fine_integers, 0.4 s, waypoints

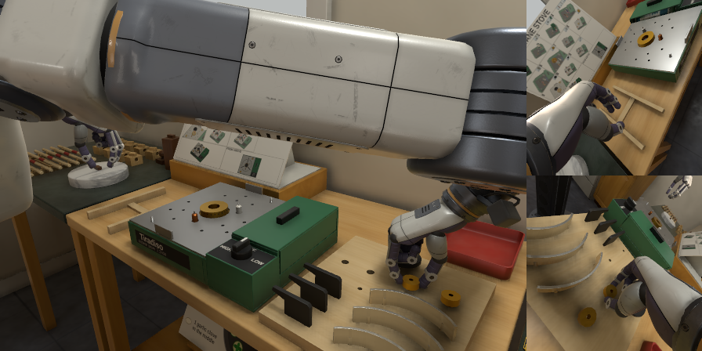R 436 -507 817, 1 0 -100, -9 100 0, 10, tips 15 28 124, 15 63 125, 6 44 69, -9 40 61, -21 40 56. L 473 187 931, 0 0 -100, -64 77 0, 24, tips 15 -27 124, 24 -67 126, 6 -67 125, -10 -41 66, -21 -39 59. Base. Camera -119 -509 1186, 85 40 -34, 41 -91 -3
43572,-50667,81664,-1355,31328,0,1020,1525,2814,12376,1526,6265,12498,619,4402,6880,-949,3998,6137,-2105,3965,5576,47311,18712,93145,10736,-29512,-12,2436,1512,-2738,12430,2381,-6663,12561,620,-6684,12515,-1025,-4069,6615,-2129,-3946,5914,0,0,0

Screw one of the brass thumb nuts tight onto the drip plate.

44034,-49706,88915,-1354,31322,0,0,1693,4420,11903,1732,4746,11990,620,4405,6542,-948,4046,5779,-2117,4069,5271,47253,18672,93121,10736,-29513,-11,2444,1511,-2749,12430,2409,-6709,12514,617,-6678,12518,-1029,-4069,6629,-2098,-3959,5895,8,-8,2
